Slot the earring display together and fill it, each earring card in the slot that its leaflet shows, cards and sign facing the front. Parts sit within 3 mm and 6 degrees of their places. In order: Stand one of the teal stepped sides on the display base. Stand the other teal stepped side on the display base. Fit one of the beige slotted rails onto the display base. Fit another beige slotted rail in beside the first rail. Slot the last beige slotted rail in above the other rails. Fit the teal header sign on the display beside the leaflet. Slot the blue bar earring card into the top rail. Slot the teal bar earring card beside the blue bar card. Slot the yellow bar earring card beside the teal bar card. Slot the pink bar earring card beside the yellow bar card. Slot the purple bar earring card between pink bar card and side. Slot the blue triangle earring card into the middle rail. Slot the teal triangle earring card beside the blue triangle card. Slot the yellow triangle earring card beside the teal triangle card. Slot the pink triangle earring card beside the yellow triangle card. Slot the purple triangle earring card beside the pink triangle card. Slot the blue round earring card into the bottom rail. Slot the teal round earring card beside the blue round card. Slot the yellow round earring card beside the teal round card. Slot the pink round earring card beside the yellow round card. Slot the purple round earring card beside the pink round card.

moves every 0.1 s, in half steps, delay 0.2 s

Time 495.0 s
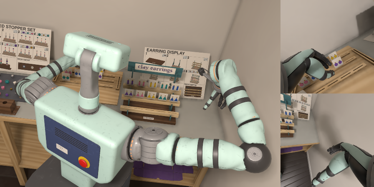C540 R593663434477596487583526550080t513490603i518589604m503590605e599640359 L445736573539592508498509400014t513474604i518447606m504447606e384706487

L426526562501498496500
L442524549
L458520534
L479510516500500500500
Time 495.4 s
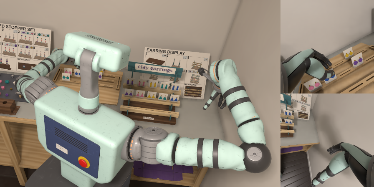C540 R593663434477596487583526550080t513490603i518589604m503590605e599640359 L428742588543590508499510400014t513474604i518447606m504447606e388704491

hold
hold
hold
hold
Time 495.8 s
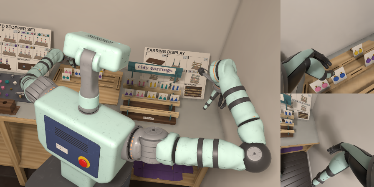C540 R593663434477596487583526550080t513490603i518589604m503590605e599640359 L424744591543590508499510400014t513474604i518447606m504447606e389704492

L503498497
hold
L503496497
hold
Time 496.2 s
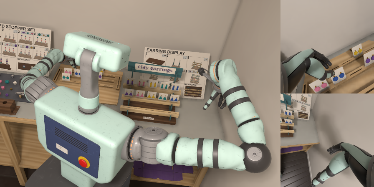C540 R593663434477596487583526550080t513490603i518589604m503590605e599640359 L425744591543590508499510400014t513474604i518447606m504447606e389704492

hold
hold
L499510501
L499524501
L500528497
